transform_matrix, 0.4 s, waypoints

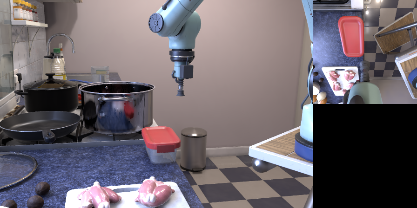R 459 -405 190, 0 -1 -100, -95 32 0, 40. Camera 1119 221 363, -66 -72 -21, -74 67 1
matrix: -0.323 -0.946 0.001 0.459 -0.946 0.323 -0.005 -0.405 0.005 -0.003 -1.000 0.190; gripper: 0.040

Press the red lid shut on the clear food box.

done
